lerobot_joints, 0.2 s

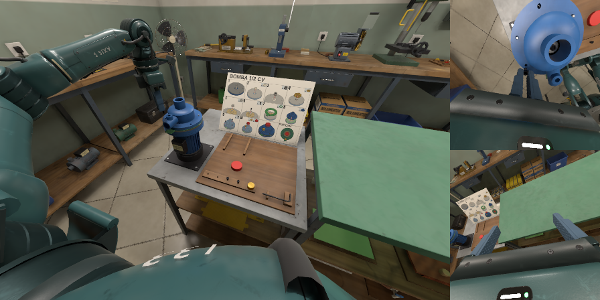R joints 104 120 -36 111 -63 93 10, 214 -502 483, 86 4 -50, -4 -99 -14, 110. L joints 107 60 -93 77 -84 103 -16, 499 421 245, 0 -1 -100, -54 -84 1, 9. Torso joints 321. Base. Head 20 42. Camera 107 29 495, 69 26 -68, 35 -94 0
{"right_j1.pos": 103.7, "right_j2.pos": 120.4, "right_j3.pos": -36.1, "right_j4.pos": 111.1, "right_j5.pos": -63.3, "right_j6.pos": 92.8, "right_j7.pos": 10.2, "right_grip.pos": 100, "left_j1.pos": 106.7, "left_j2.pos": 60.5, "left_j3.pos": -93.2, "left_j4.pos": 76.8, "left_j5.pos": -83.8, "left_j6.pos": 102.7, "left_j7.pos": -15.5, "left_grip.pos": 8, "t1.pos": 320.9, "forward.pos": 0.0, "left.pos": 0.0, "turn_left.pos": 0.0, "pan.pos": 20.3, "tilt.pos": 42.5}

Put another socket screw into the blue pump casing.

{"right_j1.pos": 103.7, "right_j2.pos": 120.4, "right_j3.pos": -36.1, "right_j4.pos": 111.1, "right_j5.pos": -63.3, "right_j6.pos": 92.8, "right_j7.pos": 10.2, "right_grip.pos": 100, "left_j1.pos": 106.3, "left_j2.pos": 60.7, "left_j3.pos": -93.2, "left_j4.pos": 77.3, "left_j5.pos": -83.8, "left_j6.pos": 102.2, "left_j7.pos": -15.2, "left_grip.pos": 0, "t1.pos": 320.9, "forward.pos": 0.0, "left.pos": 0.2, "turn_left.pos": 0.0, "pan.pos": 20.2, "tilt.pos": 42.4}
